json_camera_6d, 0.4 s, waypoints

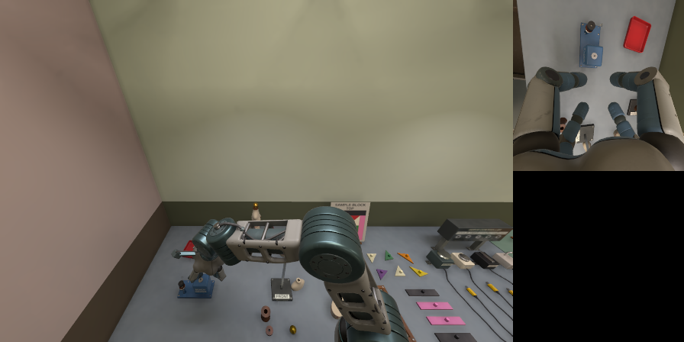R -176 346 628, -22 66 71, 63 -46 63, 55, tips 0 -37 158, 37 0 158, 0 37 158, -37 0 158. Base. Camera 869, 0 -86 -51
{"arm": {"position": [-0.176, 0.346, 0.628], "rotation": [-0.747, -0.586, 0.313, 0.627, -0.463, 0.627], "gripper": 0.055, "thumb": [0.000, -0.037, 0.158], "index": [0.037, 0.000, 0.158], "middle": [0.000, 0.037, 0.158], "ring": [-0.037, 0.000, 0.158]}, "base": [0.000, 0.000, 0.000]}

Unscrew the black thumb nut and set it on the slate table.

{"arm": {"position": [-0.307, 0.427, 0.687], "rotation": [-0.801, -0.309, 0.513, 0.599, -0.408, 0.689], "gripper": 0.055, "thumb": [0.000, -0.037, 0.158], "index": [0.037, 0.000, 0.157], "middle": [0.000, 0.037, 0.158], "ring": [-0.036, 0.000, 0.157]}, "base": [0.000, 0.000, 0.000]}
